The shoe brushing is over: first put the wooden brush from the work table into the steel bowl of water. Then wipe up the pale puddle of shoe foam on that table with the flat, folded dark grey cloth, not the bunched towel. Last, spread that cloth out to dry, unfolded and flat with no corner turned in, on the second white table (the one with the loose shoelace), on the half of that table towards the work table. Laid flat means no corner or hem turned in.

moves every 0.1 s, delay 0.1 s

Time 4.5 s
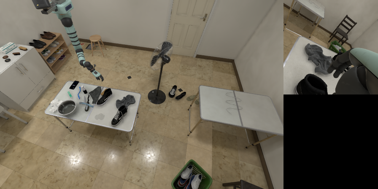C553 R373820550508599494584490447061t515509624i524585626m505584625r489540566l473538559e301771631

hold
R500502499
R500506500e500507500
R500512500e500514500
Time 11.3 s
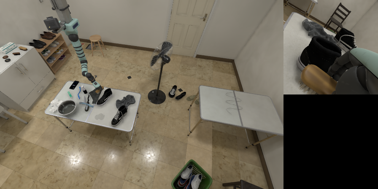C553 R363862542509599493576488436035t515520624i523570625m505570625r488542556l472540551e300817631

R463488463499516500500
R463488464499516500500
R464489465499516500500
R463489465499516500500
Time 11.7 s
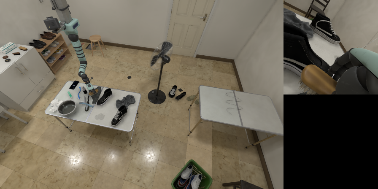C553 R345857524507599490557488419035t515520624i523570625m505570625r488542556l472540551e300817627

R462491466499515500500
R460493468499515500500
R459495469500513500500
R458496470500511500500
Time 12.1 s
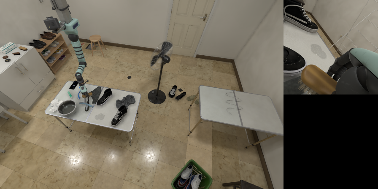C553 R327853510506599488536487408035t515520624i523570625m505570625r488542556l472540551e300816620

R456498471500510501500
R455500474501509501500
R455501474501509501500
R454501473500509501500
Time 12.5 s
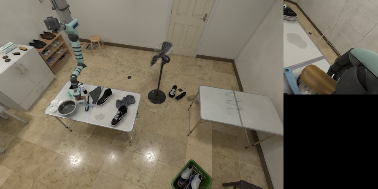C553 R308853497504599488522488403035t515520624i523570625m505570625r488542556l472540551e297814611

R455502474500510500500
R454502475501510500500
R454501474501509501500
R454501474500509501500
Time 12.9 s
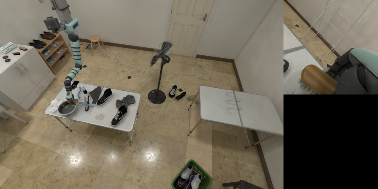C553 R287854486502599489508489401035t515520624i523570625m505570625r488542556l472540551e292810600

R458504476500509501500
R464510480500509501500t501522494m500489496r500501500l500501500
R474517485500506500500
R484525491500503500500
